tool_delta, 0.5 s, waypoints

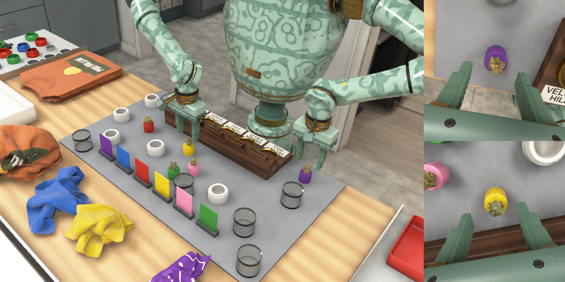R -62 704 953, -1 100 1, -75 -1 66, 53. L 288 707 835, 0 100 -1, -75 1 66, 53. Base. Camera 1646, 1 61 79, 100 -2 0

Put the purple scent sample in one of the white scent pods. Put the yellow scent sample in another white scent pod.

R497500547501500501500 L499501546500500500500 B500500500
